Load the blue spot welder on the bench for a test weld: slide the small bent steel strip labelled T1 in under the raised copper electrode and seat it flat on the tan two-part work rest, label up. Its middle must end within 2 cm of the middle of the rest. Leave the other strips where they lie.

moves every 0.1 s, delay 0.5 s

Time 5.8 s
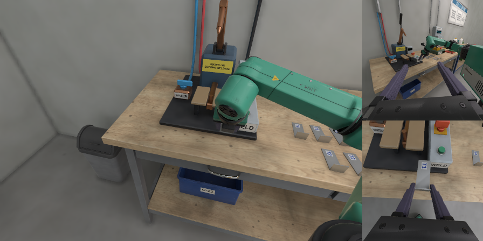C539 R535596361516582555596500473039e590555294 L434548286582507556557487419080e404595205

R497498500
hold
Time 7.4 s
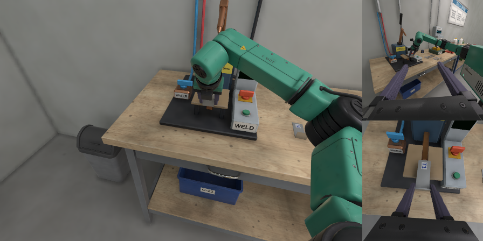C539 R524589388515581556597499476039e572554310 L435548286582507557557487419080e404595205

R502507502
R501503499
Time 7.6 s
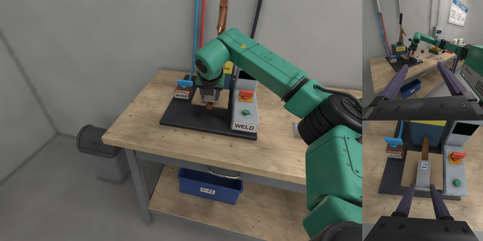C539 R527590395515581556597499476039e570554311 L435548286582507557557487419080e404595205

hold
hold
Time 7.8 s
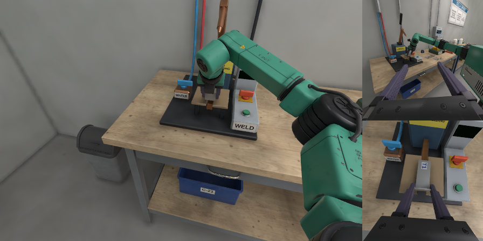C539 R528592400514581557597500476039e567554313 L435548286582507556557487419080e405595205

hold
R500500499500500500540
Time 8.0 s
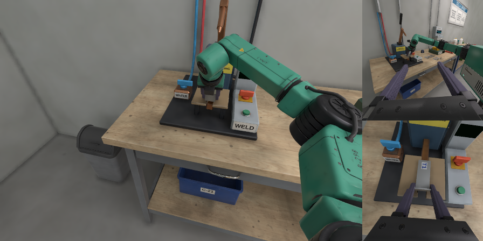C539 R528594401514581557597500476039e567555313 L435548286582507556557487419080e404595205

hold
hold
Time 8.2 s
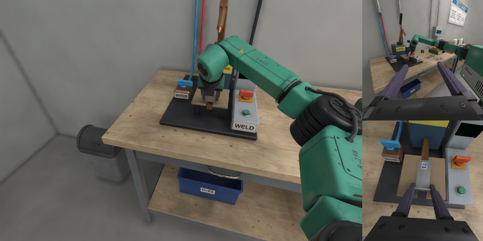C539 R528594402514581557597500476039e567556313 L435548286582507556557487419080e404595205

hold
hold
hold
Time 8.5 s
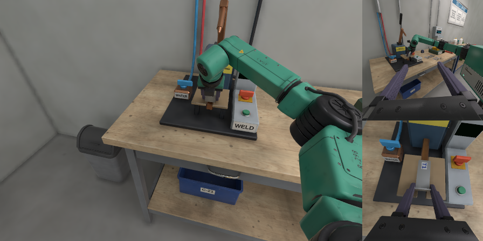C539 R528594402514581557597500476039e567556313 L435548286582507556557487419080e404595205

R500497498
R499490493
